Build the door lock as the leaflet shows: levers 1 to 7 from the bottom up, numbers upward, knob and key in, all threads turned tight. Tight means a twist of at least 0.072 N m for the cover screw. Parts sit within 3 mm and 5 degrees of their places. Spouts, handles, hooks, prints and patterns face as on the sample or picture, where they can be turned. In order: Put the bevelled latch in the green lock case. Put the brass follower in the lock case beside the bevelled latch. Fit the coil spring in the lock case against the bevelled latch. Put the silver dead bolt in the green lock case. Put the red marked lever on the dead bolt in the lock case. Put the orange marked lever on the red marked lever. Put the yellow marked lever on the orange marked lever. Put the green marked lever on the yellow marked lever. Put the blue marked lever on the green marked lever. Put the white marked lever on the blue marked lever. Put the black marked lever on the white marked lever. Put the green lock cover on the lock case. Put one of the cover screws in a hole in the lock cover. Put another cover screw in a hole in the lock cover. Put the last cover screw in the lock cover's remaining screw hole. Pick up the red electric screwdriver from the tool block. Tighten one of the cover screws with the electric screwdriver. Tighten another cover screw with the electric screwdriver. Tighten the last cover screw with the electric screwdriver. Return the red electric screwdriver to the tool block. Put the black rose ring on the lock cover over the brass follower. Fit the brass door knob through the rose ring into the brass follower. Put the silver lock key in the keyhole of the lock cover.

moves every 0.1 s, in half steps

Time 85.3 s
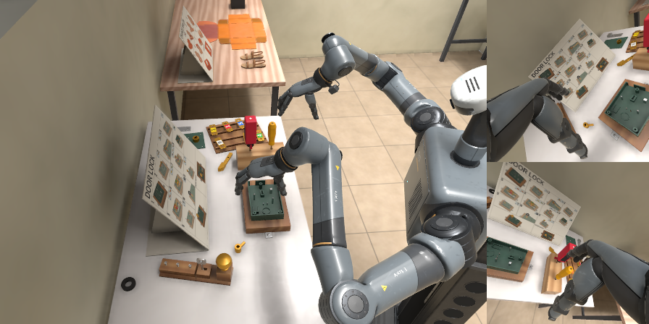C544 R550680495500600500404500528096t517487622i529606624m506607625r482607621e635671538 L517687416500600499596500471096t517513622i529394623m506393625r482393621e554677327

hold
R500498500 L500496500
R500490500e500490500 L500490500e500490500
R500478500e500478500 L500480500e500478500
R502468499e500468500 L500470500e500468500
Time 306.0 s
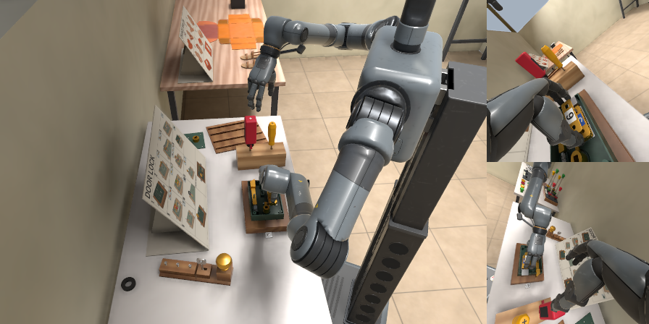C544 R520667497500600500446500416083t517497624i528597624m506597625r487540567e600646568 L529731456500599514506514401071t517498624i527411624m506411624r487459562e539653345

hold
hold
L500498500
hold
L502504501501500502500
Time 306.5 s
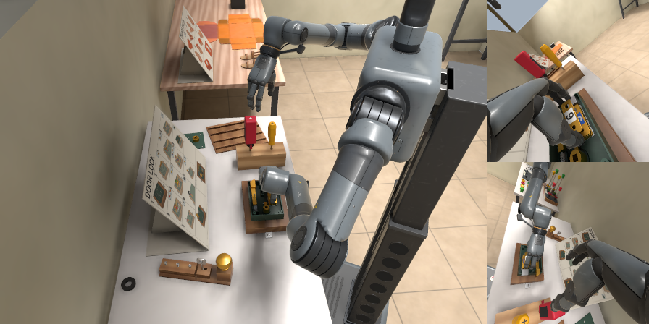C544 R520667497500600500446500416083t517497624i528597624m506597625r487540567e600646568 L529732456500599514506514401071t517498624i527411624m506411624r487459562e539653345

L504508501499500502500
L502508501
L502506501499500502500
hold
hold
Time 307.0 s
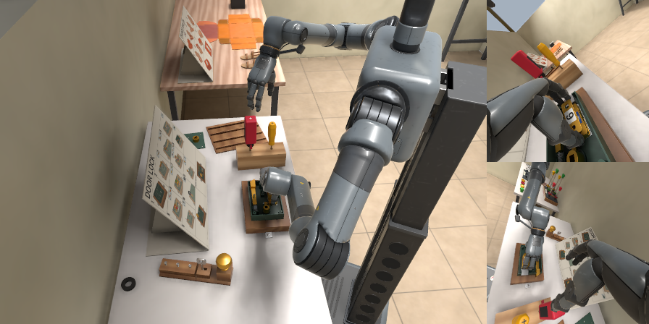C544 R520667497500600500446500416083t517497624i528597624m506597625r487540567e600646568 L529733457498599513506513401071t517498624i527411624m506411624r487459562e541655345

hold
L502500499t499496500
hold
L502500499
L500502500
L500504500
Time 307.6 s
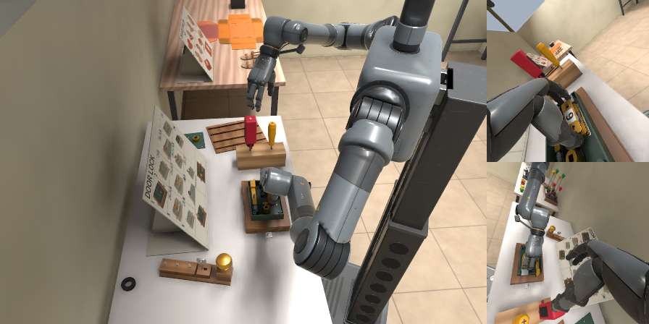C544 R520667497500600500446500416083t517497624i528597624m506597625r487540567e600646568 L530734457498599513506513401071t516498623i527411624m506411624r487459562e541655345

hold
L500502500
L500504500t501495501
hold
L500502500
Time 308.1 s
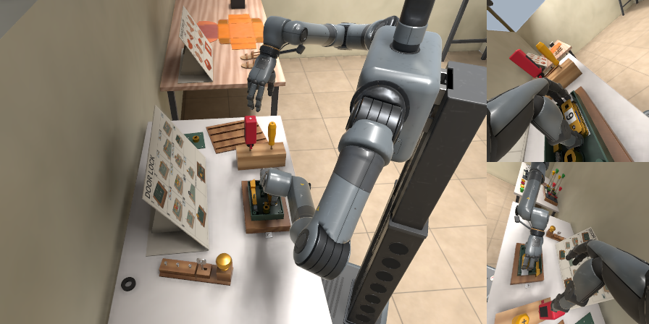C544 R520667497500600500446500416083t517497624i528597624m506597625r487540567e600646568 L530735457498599513506513401071t516498624i527411624m506411624r487459562e542656345

L500502500
hold
hold
L500504500
L500506500498500499500
L501506502
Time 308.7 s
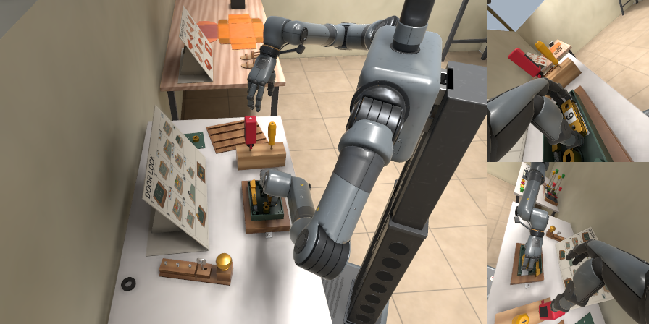C544 R520667497500600500446500416083t517497624i528597624m506597625r487540567e600646568 L530736457498599512506512401071t517498624i527411624m506411624r487459562e541656346

L501506502
L500506500
L500506500
hold
hold
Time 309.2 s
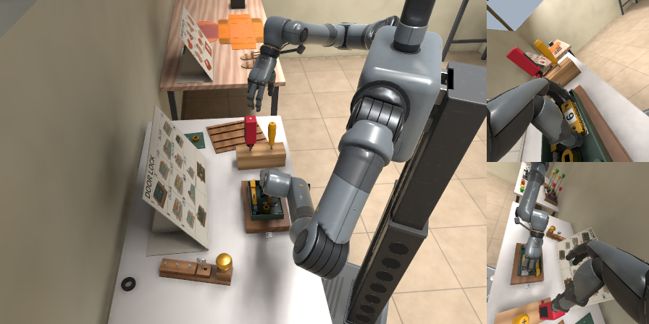C544 R520667497500600500446500416083t517497624i528597624m506597625r487540567e600646568 L530736457498599512506512401071t517499624i527412624m506411624r487459562e541657346

Lt501496500i500502500
Lt500499500i500501500m500501500
Lt500501500i500499500m500499500
Li500498500m500498500
Lt500501500i500497500m500497500
Lt500502500i500497500m500496500
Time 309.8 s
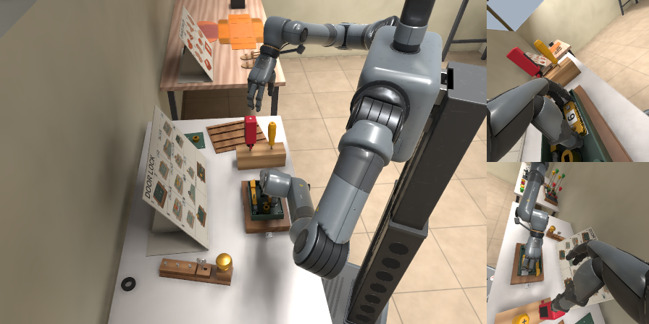C544 R520667497500600500446500416083t517497624i528597624m506597625r487540567e600646568 L530737457498599512506513401073t516501624i527410624m506411624r487459562e541657346

Lt500503500i500497500m500495501
Lt500502500m500495501
Lt500499500
Lt500498500i500499500m500496500
hold
hold
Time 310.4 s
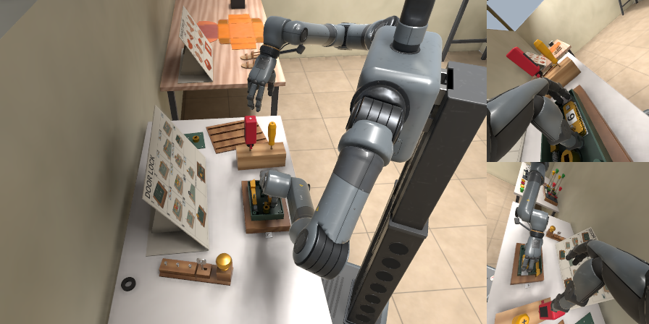C544 R520667497500600500446500416083t517497624i528597624m506597625r487540567e600646568 L530737457498599512506512401079t516501624i528407624m506404624r487459562e541657346

R497514526500522500500i500499501m500499500 L499476498m500499501
R497530553500546500500 L493448498498498501500m500500501
R497542576500564500500i500499500 L469432494496490499500i500497500m500500501r500501502
R495550591500576500500 L444432487493482498500t500501500r500501503
R494558593500580500500 L422442483491476498500r500501504
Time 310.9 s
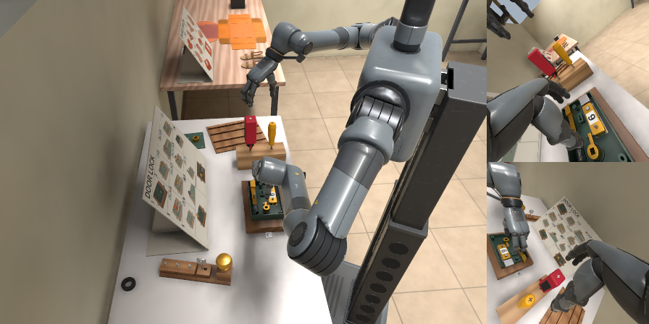C544 R519678515501600500410501455082t517497624i528595625m506596625r487540567e615646570 L521722454498600508515508402081t516502624i528404624m506403625r487460564e538649344

R492566594500582500500 L408456479491472496500r500500503
R492570592500580500500 L412474478491474496500
R491576590500580500500 L423486481491478498500r500500501
R493580590500578500500 L442494488494484500500
R494580587502576499500 L462498492498488499500
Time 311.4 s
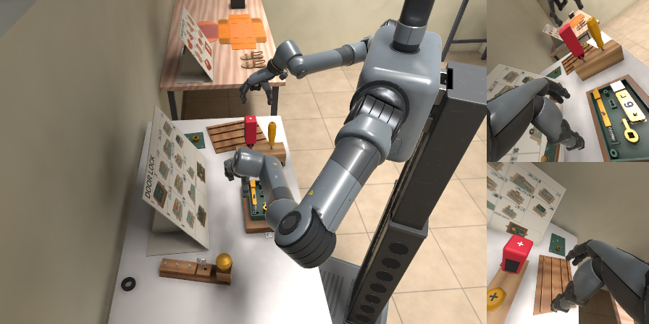C544 R517695538500600499402501521082t517497624i528596625m506596625r487540567e626656564 L501717450499600501534501406082t516502624i528404624m506403625r487460566e532642344

R494584585501576498500 L482500495
R495584581499572498500
R494586579500570500500 L498502499498500501500
R494588579502570499500 L500500500
R493588575502566499500
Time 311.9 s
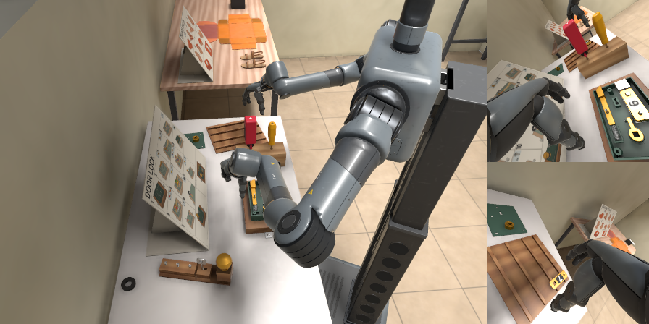C544 R516720563500600498443501582082t517497624i528596625m506596625r487540567e621670553 L499717449500600500537500407082t516502624i528404624m506403625r487460566e531642345

R492588571500562500500
R494584558500552500500e452526470
R495572541502538499500e458516479
R498556521502522499500
R499536504
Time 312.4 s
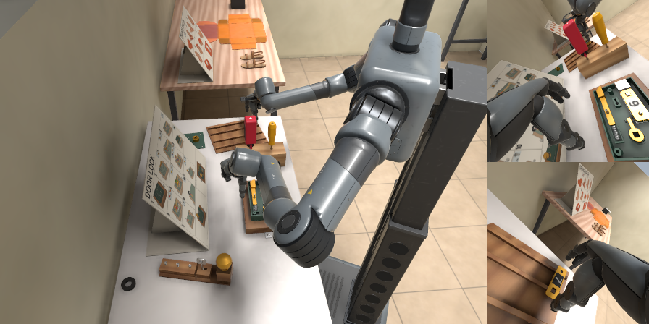C544 R515740574500600499476501597082t517497624i528596625m506596625r487540567e611677546 L499717449500600500537500407082t516502624i528404624m506403625r487460566e531642345

R500520500
hold
L500500500
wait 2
R498504501
R497508503500498500500
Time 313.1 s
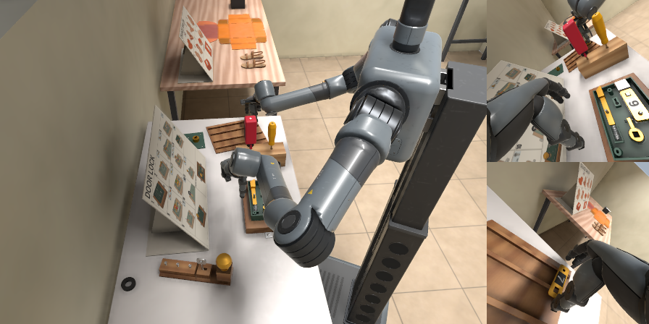C544 R515742574500600499475501597082t517497624i528596625m506596625r487540567e610677545 L499717449500600500537500407082t516502624i528404624m506403625r487460566e531642345

R497514503
R500520500
R500522500
R500520500
R500512500
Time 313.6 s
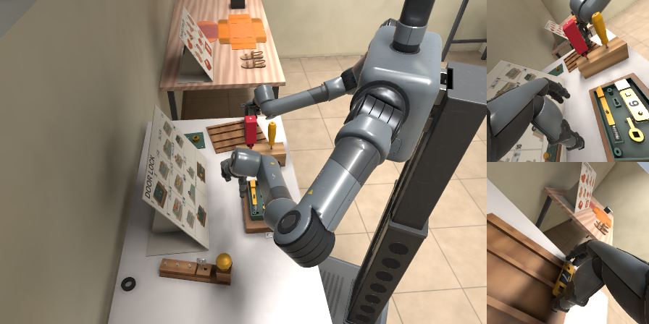C544 R515747575500600499475501597082t517497624i528596625m506596625r487540567e609678544 L499717449500600500537500407082t516502624i528404624m506403625r487460566e531642345

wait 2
Rt500502500i500496500m500497500
Rt500504500i499494500m500495500
Ri499494500m500495500
Rt500504500i499494500m500495500
Rt500504500i499494500m500495500
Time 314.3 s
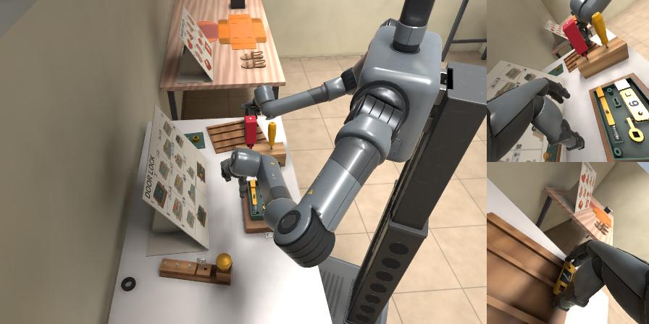C544 R515747575500600499475501597072t517501624i527589624m506591625r487540567e609678544 L499717449500600500537500407082t516502624i528404624m506403625r487460566e531642345

Rt500499500i500499500m500495500
Rt500501500i500499500m500499500
Rt500505501i500497501m500499500r500500499
Rr500500497
Ri500497500
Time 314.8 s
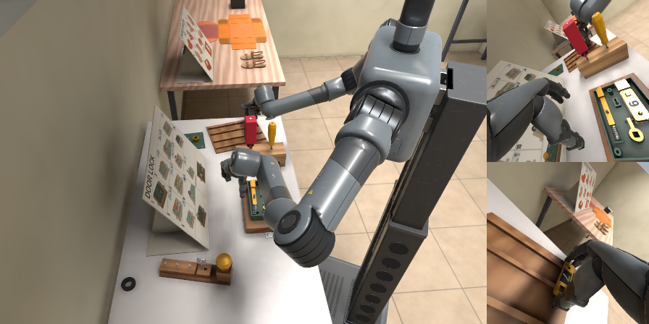C544 R515747575500600499475501597071t517501624i527588625m506589625r487540566e609678544 L499717449500600500537500407082t516502624i528404624m506403625r487460566e531642345

Rr500500497
Rt501504500m500498500
Rr500501498
hold
R500492500
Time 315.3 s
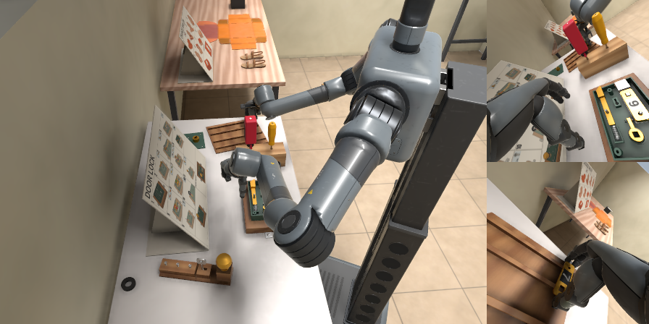C544 R515747575500600499475501597071t517501624i527588625m506589625r487541562e609678544 L499717449500600500537500407082t516502624i528404624m506403625r487460566e531642345

R500484500
R500470500
R507460496498496501500
R530460483499476498500e555484525
R559468468499454498500e594472535
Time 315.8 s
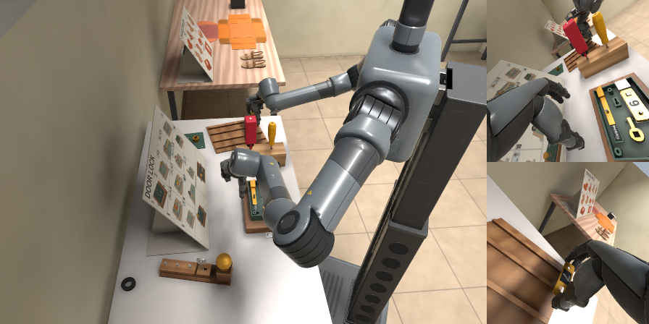C544 R519738572501600499463501593071t517501624i527588625m506589625r487541562e615676547 L499718449500600500537500407082t516502624i528404624m506403625r487460566e531642345

R582484453500436500500e618456534
R596498443500426500500e625438534
R602504437499420498500e616420535
R600504435499418496500e599404533
R594500429499414498500e573390537
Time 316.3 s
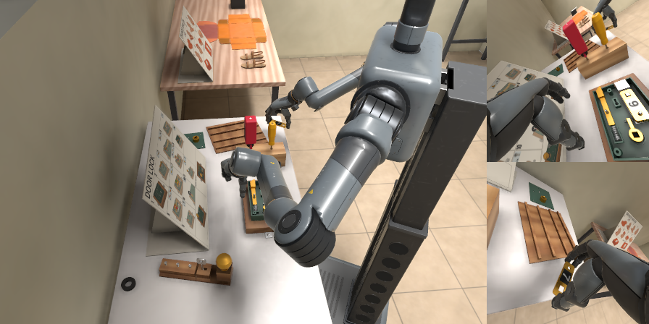C544 R543737558503600500414503552071t517501624i527588625m506589625r487541562e646658556 L499717449500600500537500407082t516502624i528404624m506403625r487460566e531642345

R586496423499410498500
R579488414499406496500
R567480408499404496500
R550476406497406497500
R533472413499412496500e440426538
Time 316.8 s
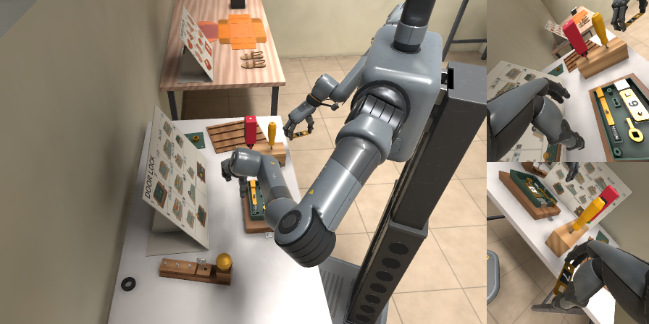C544 R562732532504600504409506459071t517501624i527588625m506589625r487541562e647630567 L499717449500600500537500407082t516502624i528404624m506403625r487460566e531642345

R522470419501420498500e439450528
R515468414499422498500e438466524
R509468418499428496500e439484520
R504476436501446496500t499504500
R499484454499464498500
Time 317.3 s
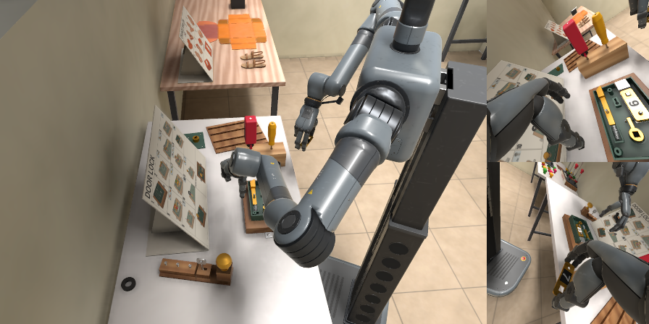C544 R565725513503600507446507416071t517501624i527588625m506589625r487541562e632623573 L499717449500600500537500407082t516502624i528404624m506403625r487460566e531642345

R498490463499472498500e488528501
R498490463499474498500e518562489
R498490465499474498500e538590474
R499488469502476499500e536592467
R488486451502470499500e506600465
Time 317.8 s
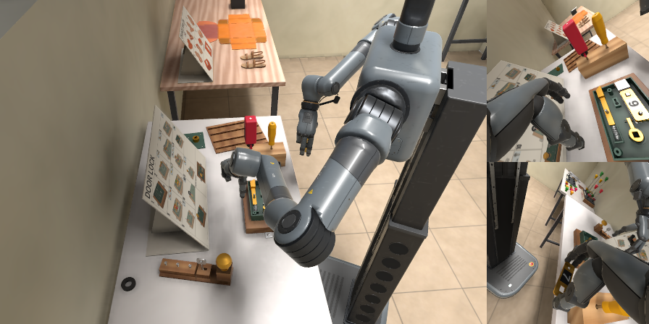C544 R565722502503600508472508404071t516501623i527588625m506589625r487541562e637640569 L499717449500600500537500407082t516502624i528404624m506403625r487460566e531642345

R471484421502456499500e447608468
R455488403502454499500
R441496398500462500500t501504501m500499500
R431504406499476498500
R427510413499488498500
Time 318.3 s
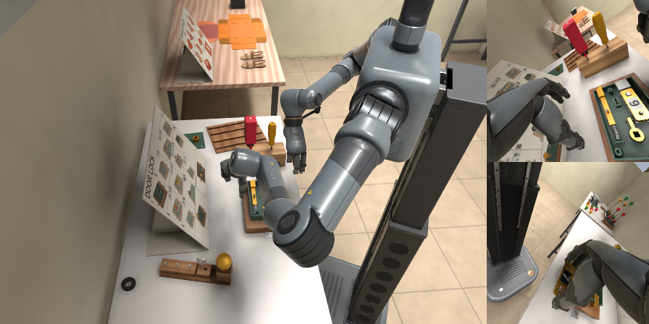C544 R549721477501600509505509400071t516501624i527588625m506589625r487541562e612665558 L499717449500600500537500407082t516502624i528404624m506403625r487460566e531642345

R423512416
R420514419
R427518428
R436524439
R457530460496502501500
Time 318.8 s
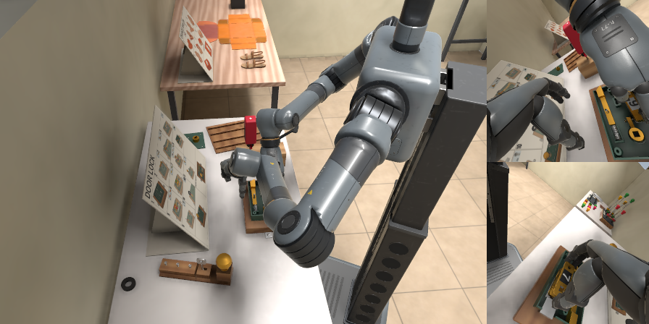C544 R530727457502600508506508401071t516501624i527588625m506589625r487541562e588674541 L499717449500600500537500407082t516502624i528404624m506403625r487460566e531642345

R480532483
R498524499499500502500
R503510503
hold
hold
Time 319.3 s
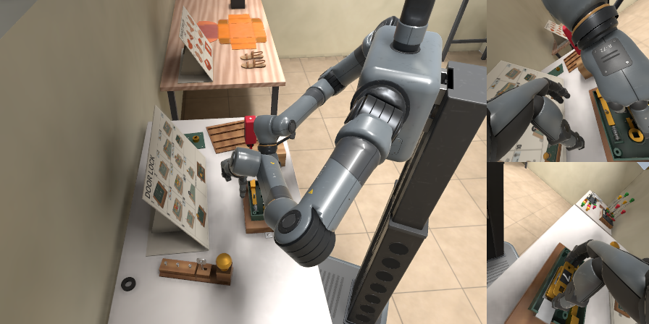C544 R529731456501600508506507400071t516501624i527588625m506589625r487541562e587675538 L499717449500600500537500407082t516502624i528404624m506403625r487460566e531642345

hold
R500506500501500502500
R500512500502500506500
R500512500
R500510500501502504500
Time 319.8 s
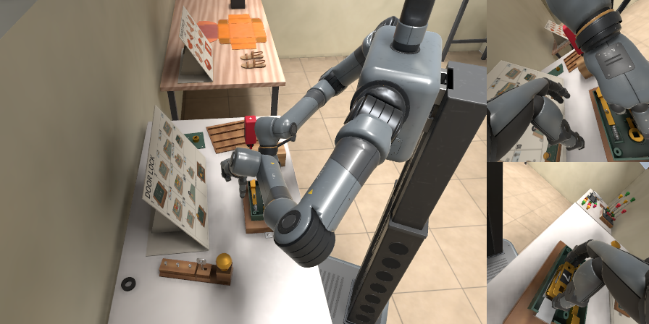C544 R529733456498600508505508400071t516501624i527588625m506589625r487541562e587675538 L499717449500600500537500407082t516502624i528404624m506403625r487460566e531642345

R500508500
R500504500501500502500
hold
R500500500
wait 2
R500498500499500498500
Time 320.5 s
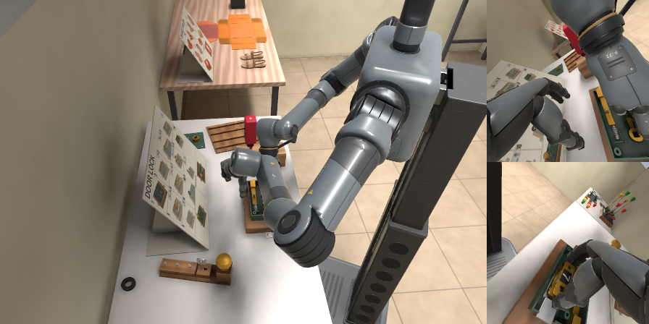C544 R529734456497600509505509401071t516501624i527588625m506589625r487541562e588676538 L499717449500600500537500407082t516502624i528404624m506403625r487460566e531642345

R500498500501500496500t502504500
R499498498501500496500
R499498498
hold
hold
Rt499504500
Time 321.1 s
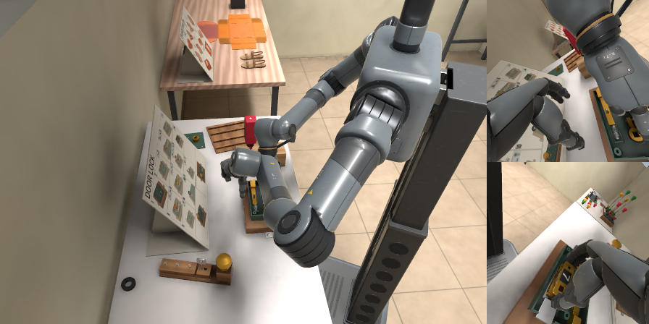C544 R529734456500600509505509401071t518501624i527588625m506589625r487541562e587676537 L499717449500600500537500407082t516502624i528404624m506403625r487460566e531642345

hold
hold
R500500500501498502500
R500500500499496504500
R500500500499498504500
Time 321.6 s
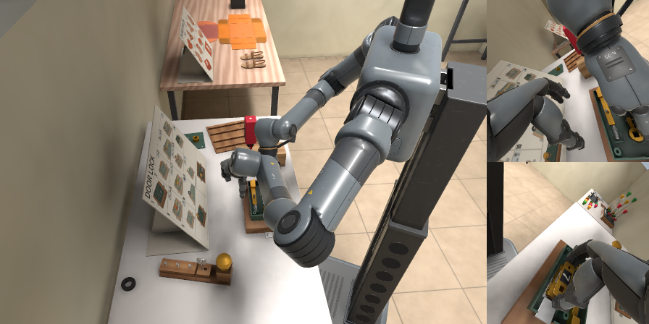C544 R528734456497600509507509401071t517501623i527588625m506589625r487541562e587676538 L499717449500600500537500407082t516502624i528404624m506403625r487460566e531642345

R502500501499498504500
hold
R500500500
hold
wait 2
R500500500499502498500
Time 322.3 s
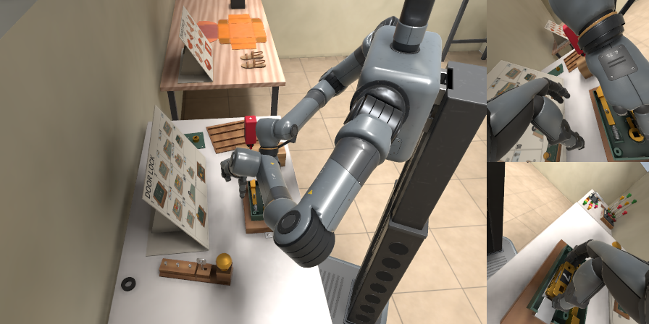C544 R529734456496600508507509401071t517501623i527588625m506589625r487541562e588676538 L499717449500600500537500407082t516502624i528404624m506403625r487460566e531642345

R498500501499504496500
R498500501501502496500
R500500500501502496500
hold
hold
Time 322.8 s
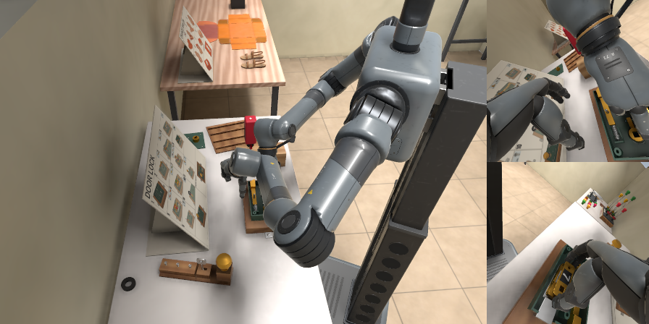C544 R528734456499600508505509400071t517501623i527588625m506589625r487541562e587676537 L499717449500600500537500407082t516502624i528404624m506403625r487460566e531642345

hold
R502500499499498502500
R502500499499498504500
R500502500501500504500
hold
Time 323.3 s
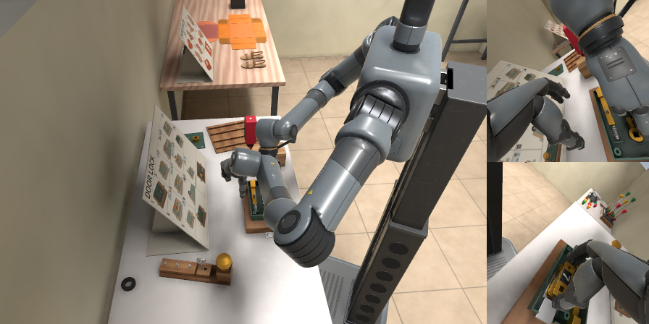C544 R528735456497600508506509401071t517501623i527588625m506589625r487541562e588676538 L499717449500600500537500407082t516502624i528404624m506403625r487460566e531642345

R500502500
R500502500
R500504500
hold
R500504500
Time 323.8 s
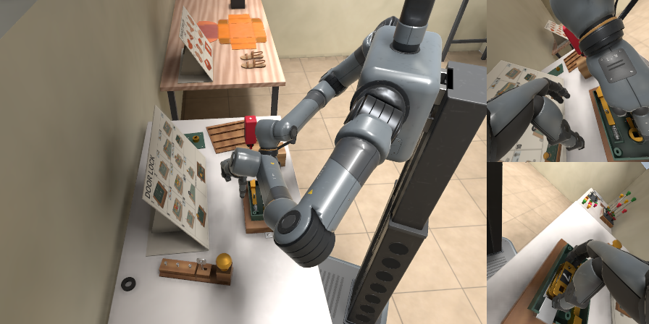C544 R528735456497600508506509401071t517501623i527588625m506589625r487541562e588676537 L499717449500600500537500407082t516502624i528404624m506403625r487460566e531642345

hold
hold
R500500500
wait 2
R502504501
R502506501499500502500
R500504500
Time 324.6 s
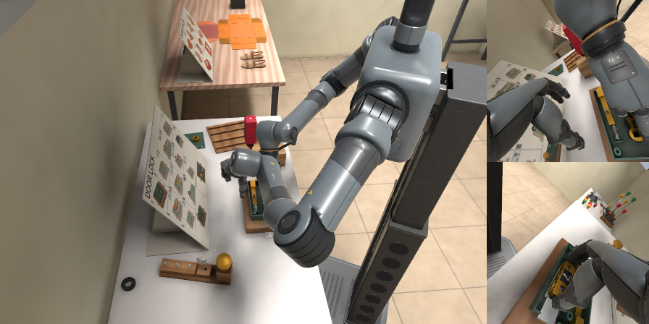C544 R529737456496600508506508400071t517501623i527588625m506589625r487541562e588676537 L499717449500600500537500407082t516502624i528404624m506403625r487460566e531642345

R500502500
hold
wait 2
R499500502t500504501
Rt500502500i500499500
R499500502t500499500i500501500m500501500
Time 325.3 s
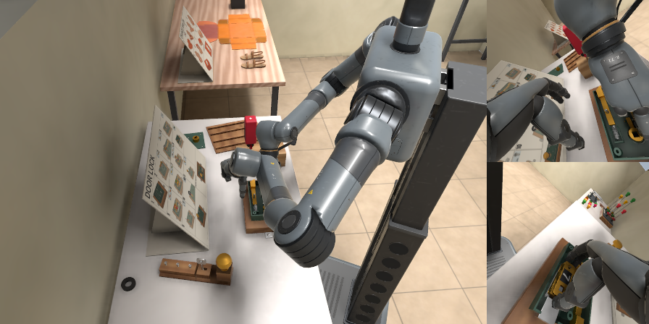C544 R529737456496600508506508400071t517501623i527588624m506589625r487541562e589676538 L499717449500600500537500407082t516502624i528404624m506403625r487460566e531642345

Ri500501500
Rt500498500i500502500m500502500
Rt500497500i500502500m500503500
Rt500495500i500505500m500506500
Rt500497500i501506500m500508500r500499502
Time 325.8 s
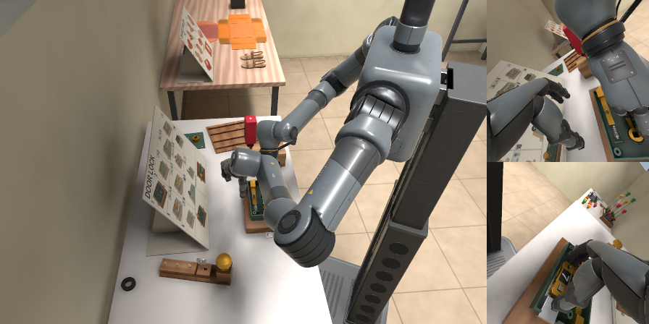C544 R529737457496600508506508400078t517497623i528592624m506591625r487541562e589676538 L499717449500600500537500407082t516502624i528404624m506403625r487460566e531642345

Rt500499500m500508500r500499504
Rt500501500m500507499
Rr500500503
hold
Rm500501500
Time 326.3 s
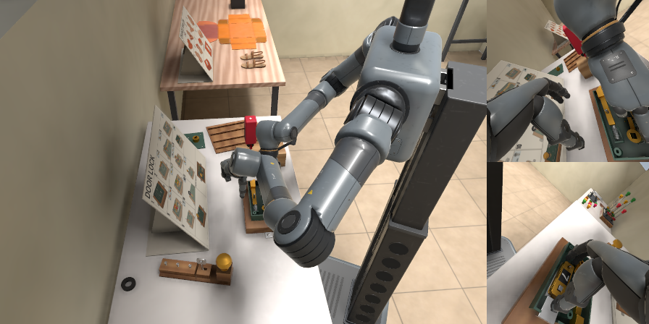C544 R529737457496600508506508400085t517497623i528596624m506599624r487540566e589676538 L499717449500600500537500407082t516502624i528404624m506403625r487460566e531642345

hold
R500484500m500499500 L490488495t500495500i499507500m500505499
R500454500 L471470488t500489500i499512500m500510499
R502422499m500497500 L452448479t500489500i499513500m500512500
R502398499e487486514 L440432472t500489500i499513500m500512500
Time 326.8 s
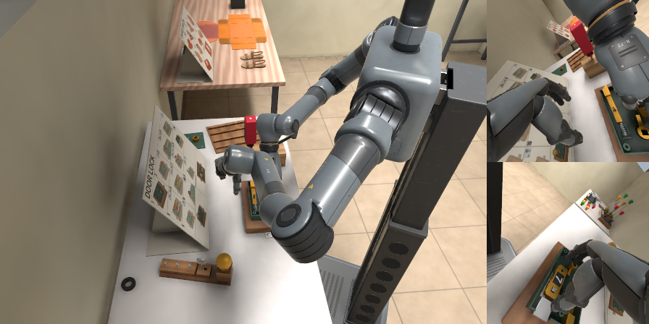C544 R529727457496600508506508400084t517497623i528597624m506598624r487540566e587674540 L493711446500600500537500407063t516493624i527415624m506412624r487460566e529635344

R502384499 L430420468t500490500i499511500m500512500
R502378501 L425418466t500490500i500505500m500510500
R501382502 L428420467t500497500i500504500m500505500
R500394500 L437430470502500499500t500498500m500503500
R501418498 L452446479t500501500i500501500m500501500
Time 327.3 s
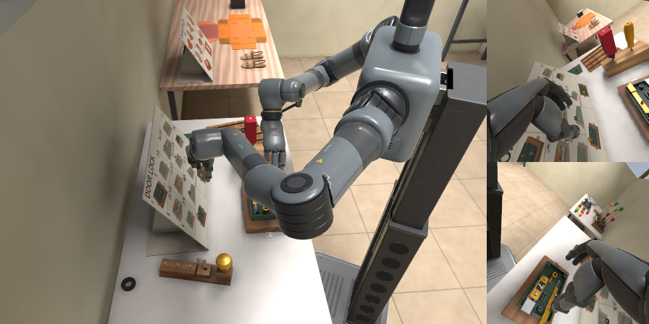C544 R529695457495600508505508400083t517497623i528597624m506597624r487540566e580668543 L474690437500600500537500407042t516483624i526425625m506425624r487460566e528616343

R501440498 L466462485t501496500i500502500m500503500r500500499
R500464500 L481476491t500498500i500501500m500501500r500500501
R500486500 L493490496t500496500i500502500m500502500r500499500
R500498500 Lt500499500i500499500m500499500r500500501
Li500499500
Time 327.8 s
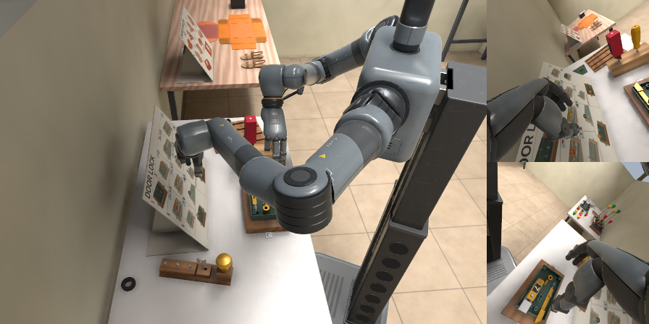C544 R529687457496600508505508400083t517497623i528597624m506597624r487540566e577666543 L468685435500600500537500407037t517480624i526426625m506426624r487460567e527613343

hold
hold
R498516494501520502500t500504500i500496500m500496500
R496536487499544504500t500510500i499491500m500491500e535532490
R494550481499564504500t500513500i499487500m500487500e548546480
R493558475500576506500t500513500i499487500m500488500e554550470
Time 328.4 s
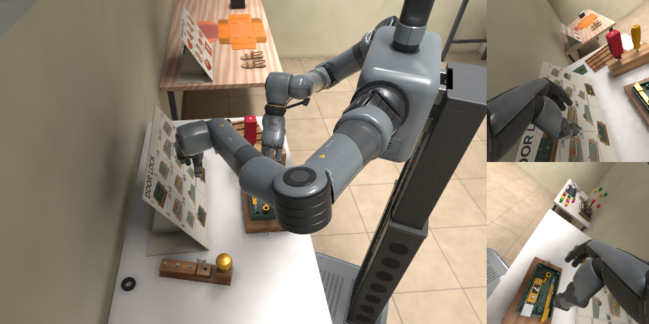C544 R528694454497600509476508403066t517505623i527588625m506588624r487540566e583671541 L468685435500600500537500407038t517480624i526426625m506426624r487460567e527613343

R490566472500586508500t500512500i499487500m500488500e555556453
R489570470501590510500t500511500i499488500m500488500e554558436
R489570468503590510500t500510500i499489500m500488500
R489570468505590509500t500509500i500495500m500496500
R489570470506590507500t500502500i500497500m500496500
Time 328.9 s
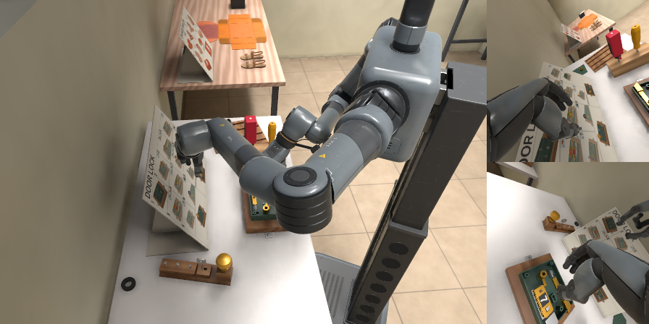C544 R525712447500599514411506454033t517521623i526570625m506571624r487540566e596686522 L469685435500600500537500407038t517480624i526426625m506426624r487460567e527613343

R490568472508586506500t500502500
R491566476507572504500m500499500
R492562481505554503500t501506499i500496499m500497499r500500498
R495552491503530503500t500501500i500499500m500500501r500500501e499500467
R499538498501510502500t500504499i500498500m500498500r500500499
